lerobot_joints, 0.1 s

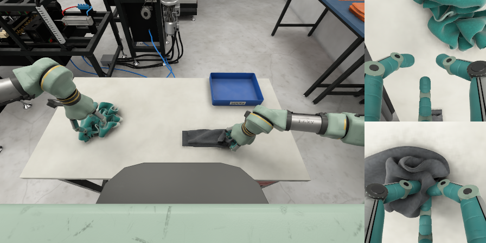R joints 61 53 -97 118 -147 75 10, 398 -226 859, 13 12 -98, -74 -65 -18, 7, tips 0 -15 143, 8 5 140, -8 5 140. L joints 77 66 -91 115 -130 97 46, 415 344 984, 0 0 -100, 91 42 0, 36, tips 0 26 147, 23 -13 146, -22 -13 147. Torso joints 482. Base. Head 0 57. Camera 95 1 1504, 54 0 -84, 0 -100 0
{"right_j1.pos": 61.4, "right_j2.pos": 53.3, "right_j3.pos": -96.9, "right_j4.pos": 118.1, "right_j5.pos": -147.0, "right_j6.pos": 75.5, "right_j7.pos": 10.3, "right_grip.pos": 5, "right_thumb_x.pos": 0.0, "right_thumb_y.pos": -15.2, "right_thumb_z.pos": 142.8, "right_index_x.pos": 8.2, "right_index_y.pos": 4.9, "right_index_z.pos": 139.6, "right_middle_x.pos": -8.0, "right_middle_y.pos": 5.0, "right_middle_z.pos": 139.8, "left_j1.pos": 77.4, "left_j2.pos": 65.6, "left_j3.pos": -90.5, "left_j4.pos": 115.4, "left_j5.pos": -129.8, "left_j6.pos": 97.4, "left_j7.pos": 45.8, "left_grip.pos": 26, "left_thumb_x.pos": 0.0, "left_thumb_y.pos": 26.2, "left_thumb_z.pos": 146.8, "left_index_x.pos": 22.6, "left_index_y.pos": -13.2, "left_index_z.pos": 146.2, "left_middle_x.pos": -22.4, "left_middle_y.pos": -13.2, "left_middle_z.pos": 146.8, "t1.pos": 482.4, "forward.pos": 0.0, "left.pos": 0.0, "turn_left.pos": 0.0, "pan.pos": 0.0, "tilt.pos": 57.3}

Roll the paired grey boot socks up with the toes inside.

{"right_j1.pos": 61.4, "right_j2.pos": 52.7, "right_j3.pos": -96.9, "right_j4.pos": 117.3, "right_j5.pos": -146.8, "right_j6.pos": 75.4, "right_j7.pos": 10.1, "right_grip.pos": 0, "right_thumb_x.pos": 0.0, "right_thumb_y.pos": 0.3, "right_thumb_z.pos": 134.9, "right_index_x.pos": -8.3, "right_index_y.pos": -4.3, "right_index_z.pos": 129.3, "right_middle_x.pos": 7.5, "right_middle_y.pos": -4.3, "right_middle_z.pos": 129.6, "left_j1.pos": 77.4, "left_j2.pos": 65.6, "left_j3.pos": -90.5, "left_j4.pos": 115.3, "left_j5.pos": -129.8, "left_j6.pos": 97.4, "left_j7.pos": 45.7, "left_grip.pos": 26, "left_thumb_x.pos": 0.0, "left_thumb_y.pos": 26.3, "left_thumb_z.pos": 146.8, "left_index_x.pos": 22.8, "left_index_y.pos": -13.2, "left_index_z.pos": 146.2, "left_middle_x.pos": -22.3, "left_middle_y.pos": -13.2, "left_middle_z.pos": 146.9, "t1.pos": 482.3, "forward.pos": -0.2, "left.pos": -0.1, "turn_left.pos": 0.0, "pan.pos": 0.0, "tilt.pos": 57.3}
